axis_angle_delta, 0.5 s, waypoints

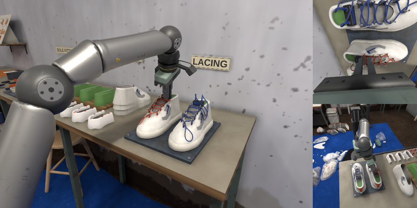R 664 1 149, 35 21 -91, -93 -1 -36, 12. Base. Camera 69 -349 374, 77 52 -36, 56 -83 0

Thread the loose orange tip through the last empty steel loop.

position: 0.6 -1.0 -1.8; rotation: 0.93 -0.01 0.37 9.8
